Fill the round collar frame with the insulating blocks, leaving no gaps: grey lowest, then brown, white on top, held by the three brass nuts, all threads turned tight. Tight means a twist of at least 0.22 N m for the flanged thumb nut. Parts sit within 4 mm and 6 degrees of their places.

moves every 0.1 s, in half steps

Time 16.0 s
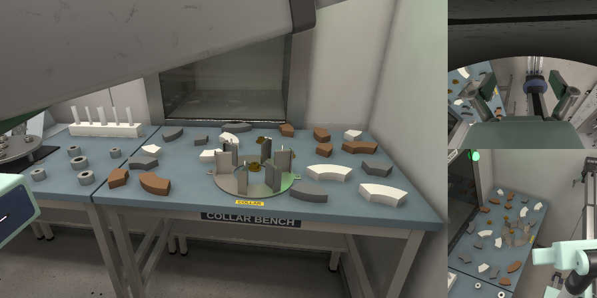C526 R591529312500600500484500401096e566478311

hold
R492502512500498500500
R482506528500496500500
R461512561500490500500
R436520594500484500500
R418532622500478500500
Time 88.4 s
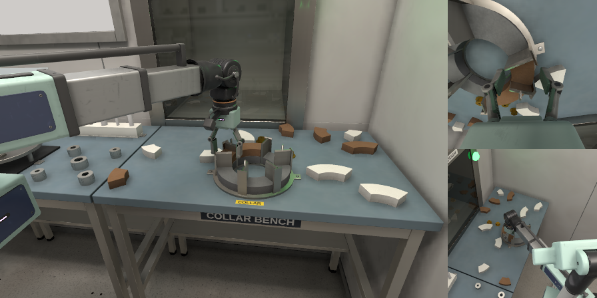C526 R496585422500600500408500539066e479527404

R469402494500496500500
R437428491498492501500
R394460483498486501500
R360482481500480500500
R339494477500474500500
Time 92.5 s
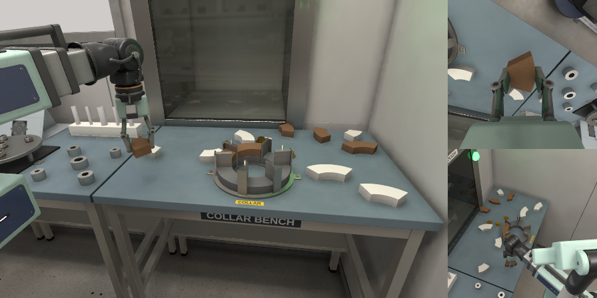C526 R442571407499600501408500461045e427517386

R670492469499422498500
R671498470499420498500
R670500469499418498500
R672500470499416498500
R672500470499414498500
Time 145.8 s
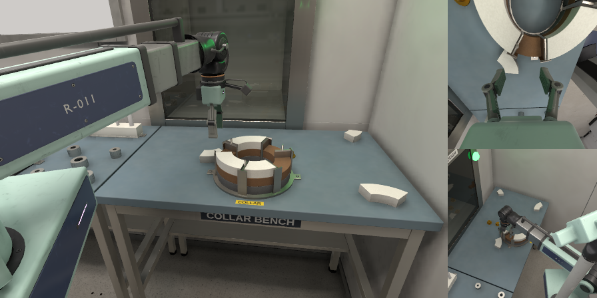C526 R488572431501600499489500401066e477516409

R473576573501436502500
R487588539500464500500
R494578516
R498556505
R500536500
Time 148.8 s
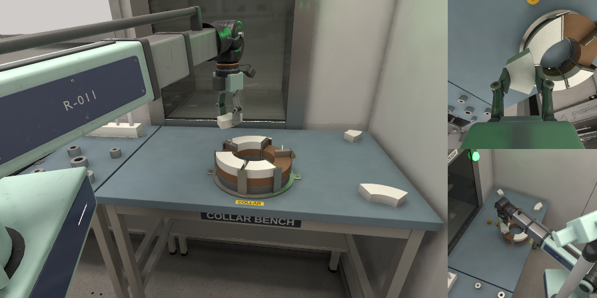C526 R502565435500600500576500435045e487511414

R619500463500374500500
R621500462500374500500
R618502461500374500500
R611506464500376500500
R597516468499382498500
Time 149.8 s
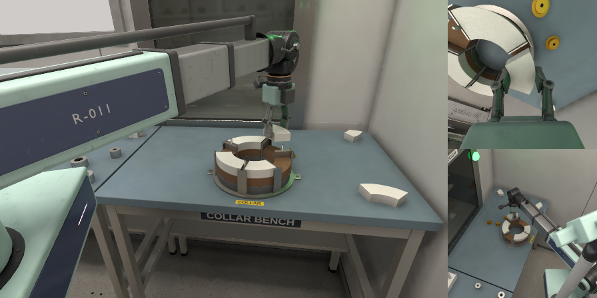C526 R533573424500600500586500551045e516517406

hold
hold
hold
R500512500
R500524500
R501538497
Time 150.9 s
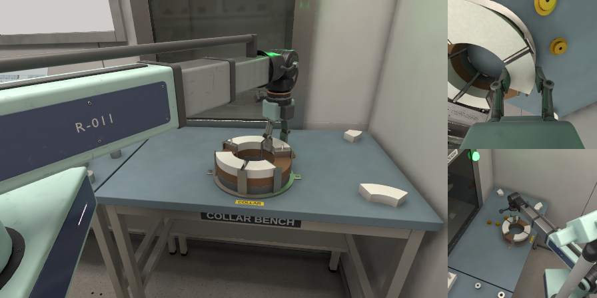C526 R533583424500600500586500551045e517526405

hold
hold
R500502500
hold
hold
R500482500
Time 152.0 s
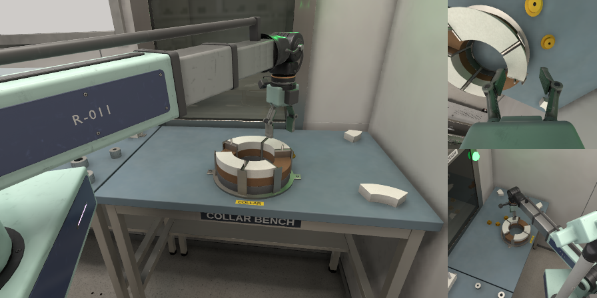C526 R537572426500600500588500547065e519517407

R616484569500546500500
R633496579500560500500
R642498584500570500500
R645500587500576500500
R645500587500576500500
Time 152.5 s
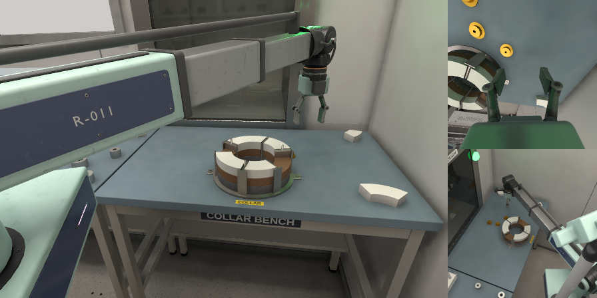C526 R564571442500600500600500506065e544515423

R647500586502578499500
R647500586502578499500
R645500587501578497500
R645508585499574498500
R644520583499570498500
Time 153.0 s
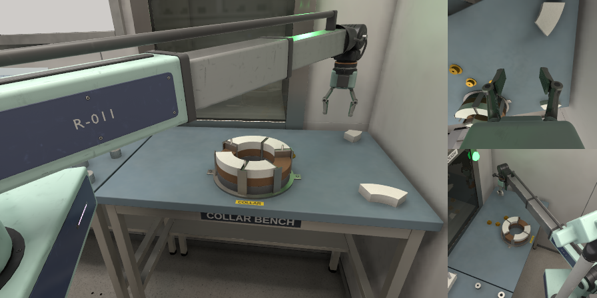C526 R593571459500600500589500455065e572515440

R636548580502560499500
R624576572502548499500
R593584557502534499500
R565576537502522499500
R535554520
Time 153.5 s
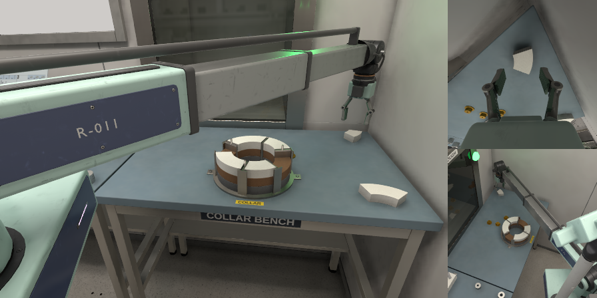C526 R613585471500600500573500432065e594526454

R515536509
hold
R500508500
hold
hold
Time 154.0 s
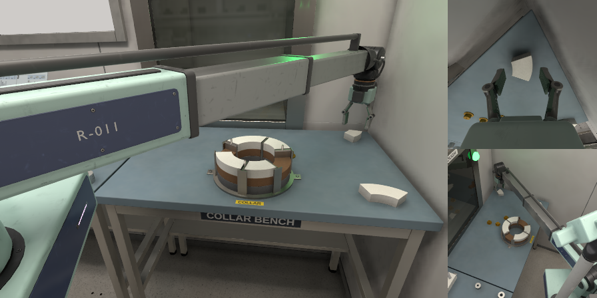C526 R614588472501600501572500431065e595530454

hold
R500514500498500501500
R500530500
R498546501
R498552501
R499544498
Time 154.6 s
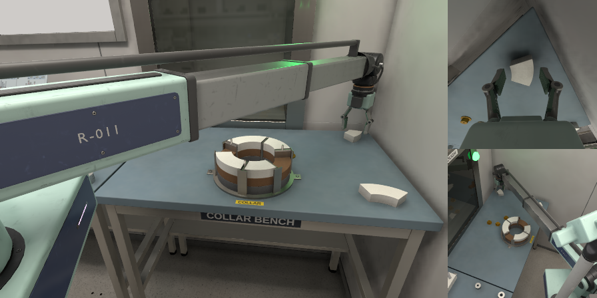C526 R614594472500600500572500431065e595536455

R500532500500500500467
hold
R500508500
hold
hold
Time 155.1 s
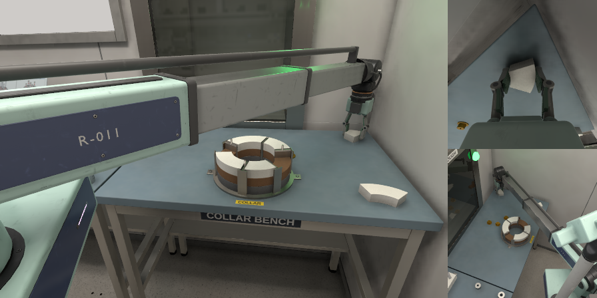C526 R614598472500600500572500431045e596539455

hold
R500498500
R500480500
R497456499
R487412495500506500500
R468378488500518500500
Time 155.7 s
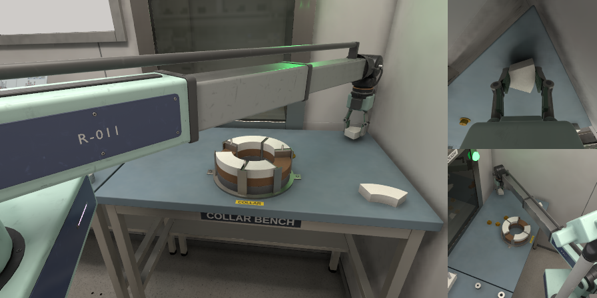C526 R614593471500600500572500430045e595535454

R435366472500540500500
R399380455500562500500
R369418442500584500500
R351452435500598500500
R343480432498608501500
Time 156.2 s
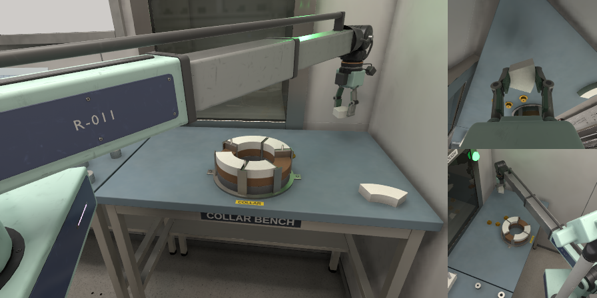C526 R595571463501600500537500407045e576516446

R342494430501612502500
R340498431501612502500
R339500429500612500500
R339500429500612500500
R339500429500612500500
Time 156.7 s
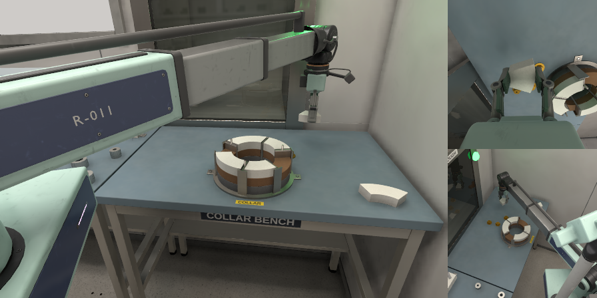C526 R563571449501600500463500407045e546515431

R339500429501612502500
R339500429501612502500
R339500429501610502500
R339500429500608500500
R339500429500608500500
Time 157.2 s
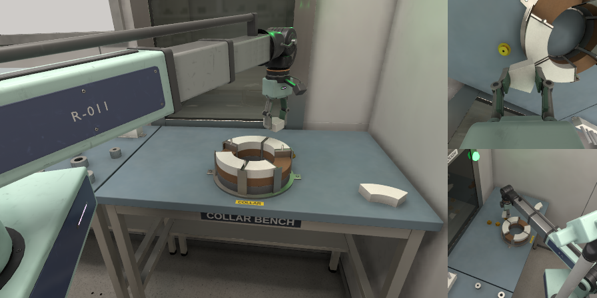C526 R531571436501600500409501458045e515515416

R340500431498606501500
R345500431499600503500
R353502436501590502500
R385506448501568502500
R418510464500546500500
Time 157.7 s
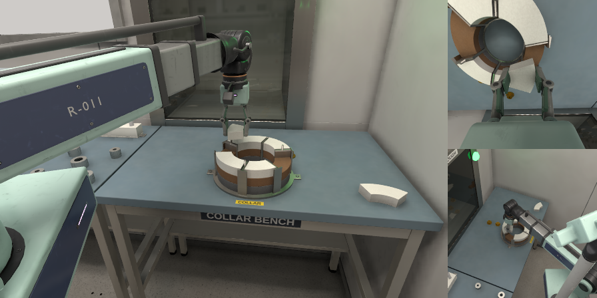C526 R501571422501600500402501521045e488516401

R454512481
R479512492500512500500
hold
R500506500
R500502500
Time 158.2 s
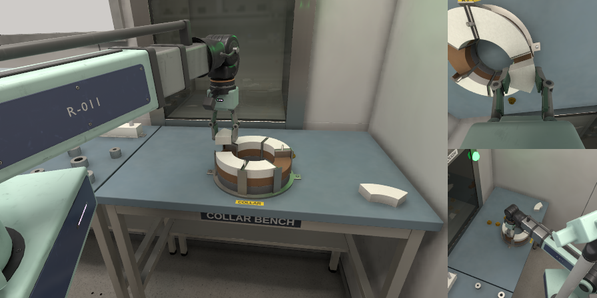C526 R496573420501600500405501532045e482517399

hold
hold
R500512500
R501524502
R501538502
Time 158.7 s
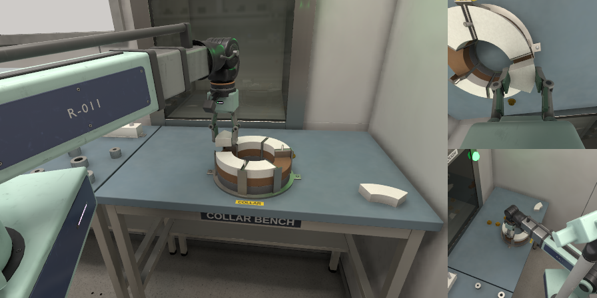C526 R496575420500600500405500532045e483519399

R501544502
R501546502
R500544500
R503532501
R500522500500500500521
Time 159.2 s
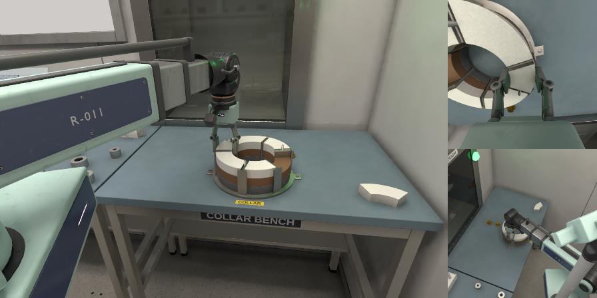C526 R496583420500600500405500532045e483526399

hold
hold
R500500500
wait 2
R500478500
R502456499
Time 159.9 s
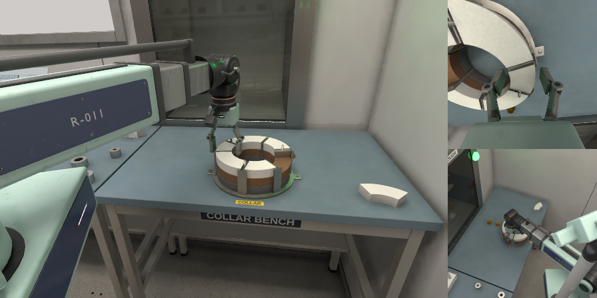C526 R496584420500600500405500532066e483526399

R513432494500498500500
R531422486500492500500
R569438474500480500500
R609464459498466501500
R640486445498450501500
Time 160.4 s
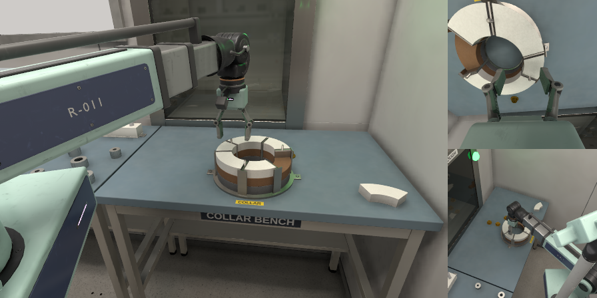C526 R504571417500600500403500524066e490516396

R658496437498436501500
R663498434500428500500
R667500433500422500500
R668502434500420500500
R668500434499418498500
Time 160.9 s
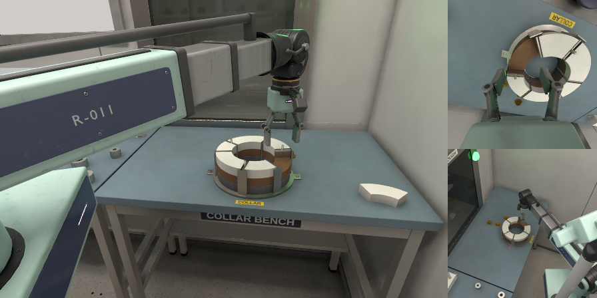C526 R536571404499600500403499477066e518516387

R668500434499418498500
R667500433499416498500
R667506433500416500500
R667516433500416500500
R660544436500424500500
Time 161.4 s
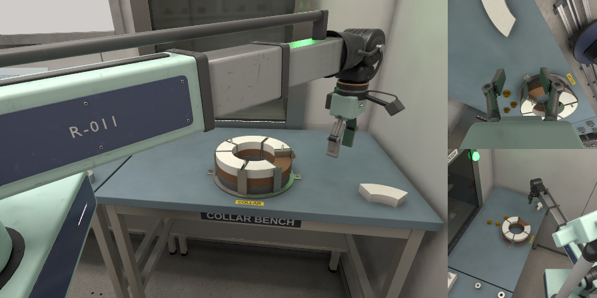C526 R569572391499600500430500428066e548516378

R645572442499434498500
R615584453499452498500
R582580468499468498500
R547558482499482498500
R522538490
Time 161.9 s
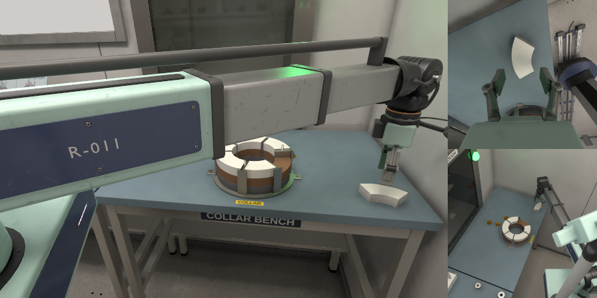C526 R591586382500600500457500410066e569528371

R505520498
hold
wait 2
R500500500
hold
R500508500
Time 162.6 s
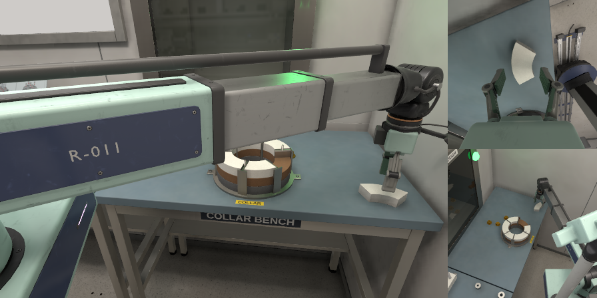C526 R592588382500600500459500409066e570530371

R500522500
R500538500
R501548502
R501546502
R500538500
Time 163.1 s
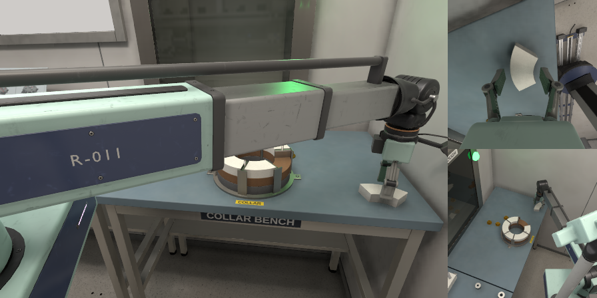C526 R592595382500600500459500409066e570536371

R500524500500500500467
R500512500
hold
hold
hold
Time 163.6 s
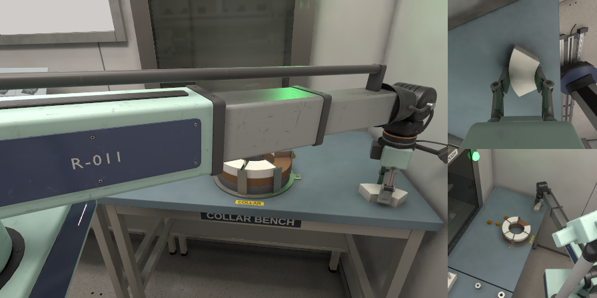C526 R592598382500600500459500409046e570539371

hold
R500490500
R500472500
R494438501500506500500
R483398505500516500500
R456374515500536500500
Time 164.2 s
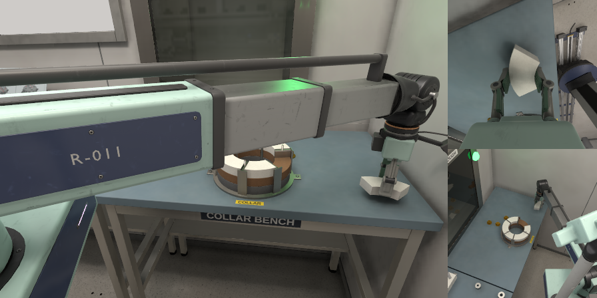C526 R591590382500600500456500410045e569532371

R424370527500562500500
R394396538500586500500
R375432544500602500500
R364466549500610500500
R360486549500614500500
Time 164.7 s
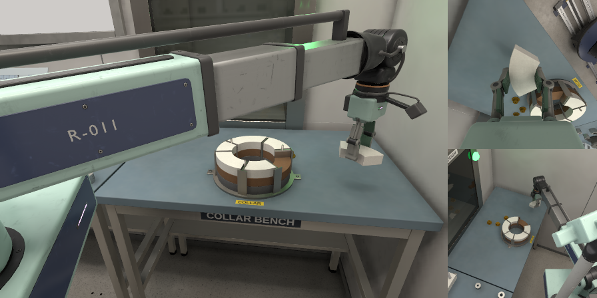C526 R572571389501600499416500446045e551516377

R358496550503614501500
R358500550503614501500
R360500549503610501500
R366500548500606500500
R387502541500592500500
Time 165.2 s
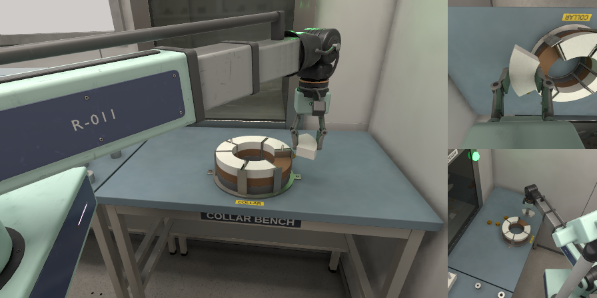C526 R544571399501600500402501519045e525515383

R415508531500570500500
R449512518501544502500
R474514510
R491512504
hold
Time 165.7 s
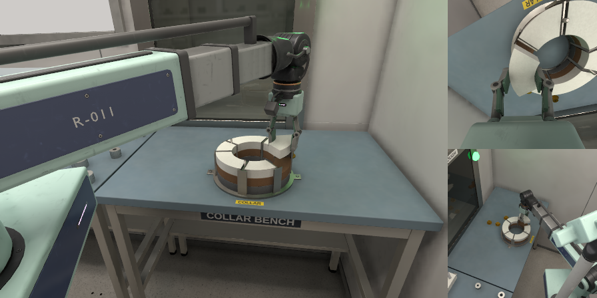C526 R533573404500600500413500549045e515517386

hold
hold
hold
R499510498
R499522498
R500536500
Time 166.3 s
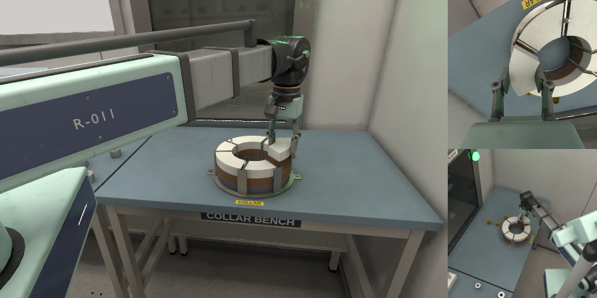C526 R533575403500600500413500549045e515518386

R501544502
R501548502
R501546502
R500534500
R500522500500500500520
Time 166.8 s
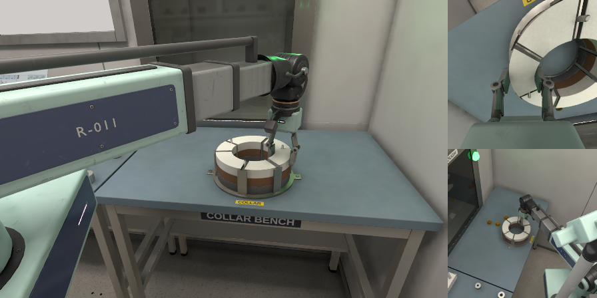C526 R533583404500600500413500549045e515526386

hold
hold
hold
hold
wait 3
R500480500
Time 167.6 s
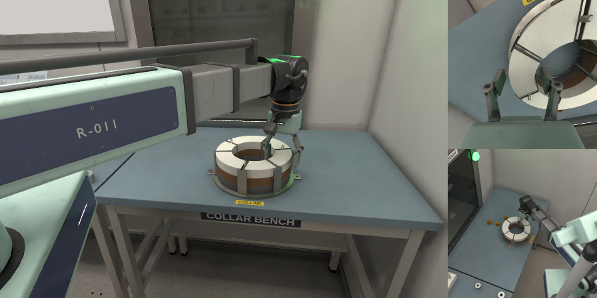C526 R533584404500600500413500549065e515527386

R500456500
R501430502500490500500
R502416504500474500500
R503432507500442500500
R505458511500412500500
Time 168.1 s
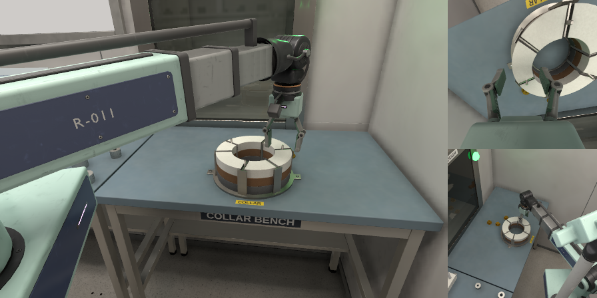C526 R533572404500600500408500538065e516517387

R507482516500386500500
R510494522500372500500
R510498528500366500500
R513500534500362500500
R515500539500360500500
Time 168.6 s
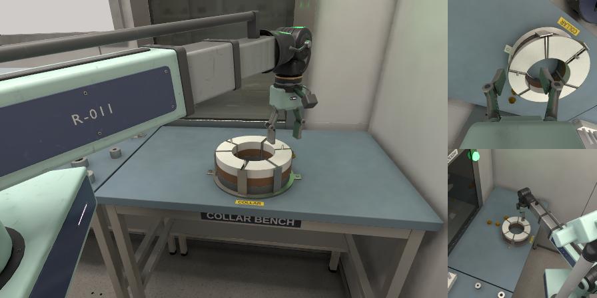C526 R535570408500600500410500457065e517515391

R517500543500360500500
R518500547500360500500
R519500548500360500500
R519502548500358500500
R519500548500358500500
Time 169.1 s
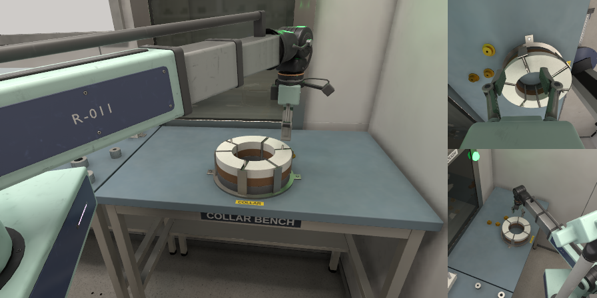C526 R539570417500600500483500401065e521515400

R519500548500358500500
R519500548500360500500
R519500548500360500500
R519500548500360500500
R519500548500360500500
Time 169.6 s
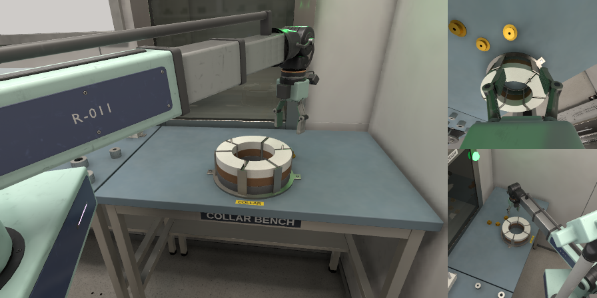C526 R543570427500600500571500429065e525515409

R519500548500360500500
R518500547500360500500
R518500545500360500500
R515500539500360500500
R514502536500360500478
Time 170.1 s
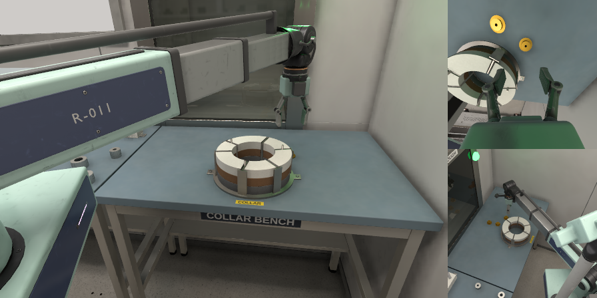C526 R546570436500600500599500517065e530514417

R510508528500362500500
R509518525500366500500
R508550518500380500500
R506580513500402500500
R503592507500434500500
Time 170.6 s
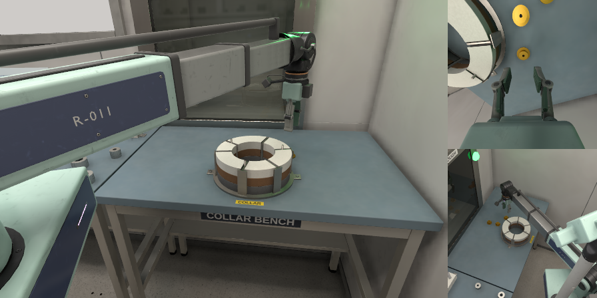C526 R548576441500600500551500586043e532520422

R502582504500464500500
R501556502
R500536500
hold
hold
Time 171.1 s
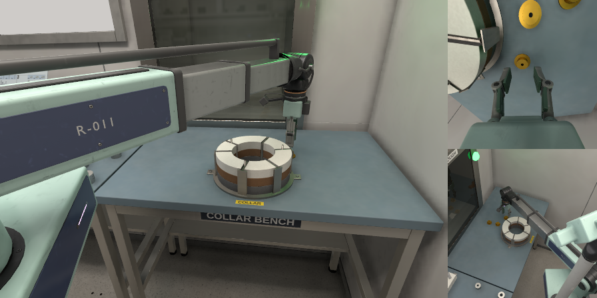C526 R548588441500600500536500593043e532530423

hold
hold
R500516500
R500532500
R500546500
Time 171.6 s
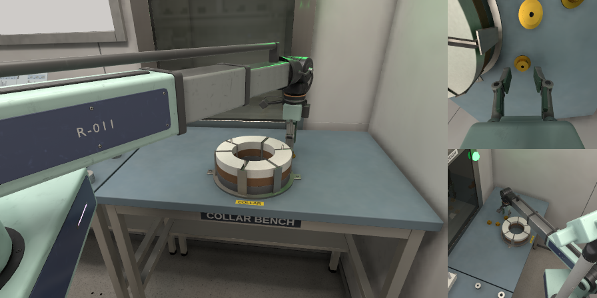C526 R548591441500600500537500593043e532532422

R500550500
R500542500
R500532500500500500469
R500518500
hold
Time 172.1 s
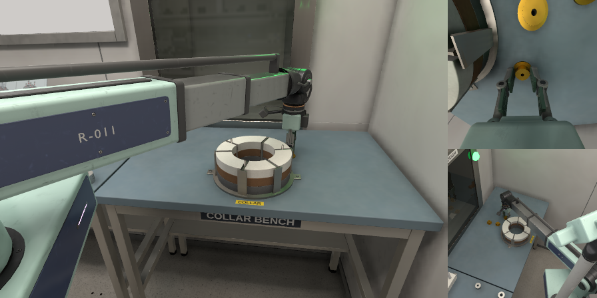C526 R548598441500600500537500593025e532539423

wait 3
R500498500
R500484500
R499460498500498500500
R498420496500494500500
R495384489500488500500
